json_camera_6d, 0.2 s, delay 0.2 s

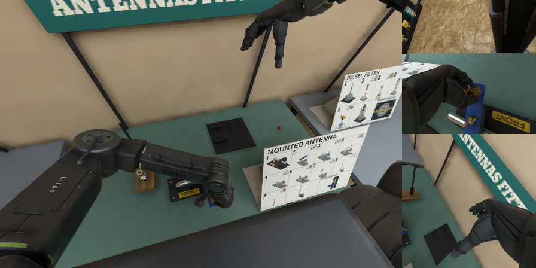R 140 -186 363, -1 58 82, -63 -64 45, 81, tips 13 -10 103, 18 89 104, 3 90 105, -11 90 102, -24 88 86. L 49 234 559, -37 35 86, -80 -59 -10, 16, tips 14 -24 104, 21 -51 105, 4 -54 105, -8 -35 47, -18 -35 43. Base. Head -14 55. Camera 710, 0 -57 -82
{"right": {"position": [0.140, -0.186, 0.363], "rotation": [-0.777, 0.512, -0.366, -0.629, -0.637, 0.445], "gripper": 0.081, "thumb": [0.013, -0.010, 0.103], "index": [0.018, 0.089, 0.104], "middle": [0.003, 0.090, 0.105], "ring": [-0.011, 0.090, 0.102], "little": [-0.024, 0.088, 0.086]}, "left": {"position": [0.049, 0.234, 0.559], "rotation": [-0.473, 0.726, -0.499, -0.802, -0.590, -0.098], "gripper": 0.016, "thumb": [0.014, -0.024, 0.104], "index": [0.021, -0.051, 0.105], "middle": [0.004, -0.054, 0.105], "ring": [-0.008, -0.035, 0.047], "little": [-0.018, -0.035, 0.043]}, "base": [0.000, 0.000, 0.000], "head": [-0.243, 0.958]}

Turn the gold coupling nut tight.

{"right": {"position": [0.140, -0.186, 0.364], "rotation": [-0.777, 0.512, -0.366, -0.629, -0.637, 0.445], "gripper": 0.081, "thumb": [0.013, -0.010, 0.103], "index": [0.018, 0.089, 0.104], "middle": [0.003, 0.090, 0.105], "ring": [-0.011, 0.090, 0.102], "little": [-0.024, 0.088, 0.086]}, "left": {"position": [0.047, 0.235, 0.559], "rotation": [-1.000, -0.004, 0.002, 0.004, -0.985, 0.173], "gripper": 0.001, "thumb": [0.014, -0.053, 0.091], "index": [0.018, -0.038, 0.100], "middle": [0.004, -0.039, 0.098], "ring": [-0.008, -0.036, 0.047], "little": [-0.018, -0.035, 0.043]}, "base": [0.000, 0.000, 0.000], "head": [-0.242, 0.958]}
